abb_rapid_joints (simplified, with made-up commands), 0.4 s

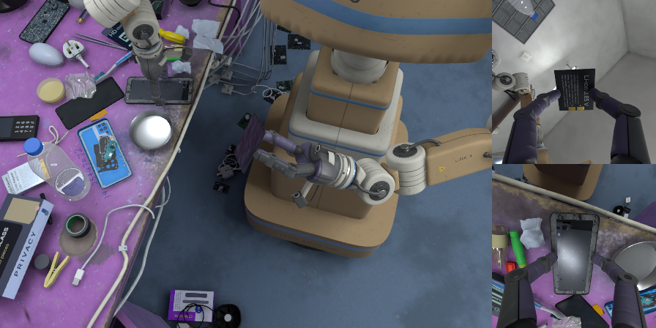R joints 79 86 -119 132 -56 -27 113, 169 -423 781, 1 1 -100, 97 25 2, 53, tips 0 -34 145, 0 35 147. L joints 35 8 -75 78 15 39 -85, 369 -132 1041, 16 -85 51, 71 46 54, 44, tips 0 31 146, 0 -30 147. Torso joints 499. Camera 682 -30 1744, -36 -14 -92, -29 96 -4
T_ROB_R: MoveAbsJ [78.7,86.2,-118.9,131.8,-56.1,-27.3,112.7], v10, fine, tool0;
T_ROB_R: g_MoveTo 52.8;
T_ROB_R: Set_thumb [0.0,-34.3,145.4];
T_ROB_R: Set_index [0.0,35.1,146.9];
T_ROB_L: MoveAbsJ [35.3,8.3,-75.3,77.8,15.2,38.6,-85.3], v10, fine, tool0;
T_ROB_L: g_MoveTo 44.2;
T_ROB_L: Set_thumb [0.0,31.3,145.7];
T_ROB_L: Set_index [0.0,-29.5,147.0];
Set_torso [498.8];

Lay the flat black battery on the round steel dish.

T_ROB_R: MoveAbsJ [79.0,86.5,-118.7,132.0,-56.5,-26.9,112.9], v10, fine, tool0;
T_ROB_R: g_MoveTo 38.1;
T_ROB_R: Set_thumb [0.0,-25.3,142.9];
T_ROB_R: Set_index [0.0,17.6,141.4];
T_ROB_L: MoveAbsJ [36.6,7.5,-76.5,76.8,16.7,38.3,-89.9], v20, fine, tool0;
T_ROB_L: g_MoveTo 29.2;
T_ROB_L: Set_thumb [0.0,-8.9,127.6];
T_ROB_L: Set_index [0.0,24.0,114.6];
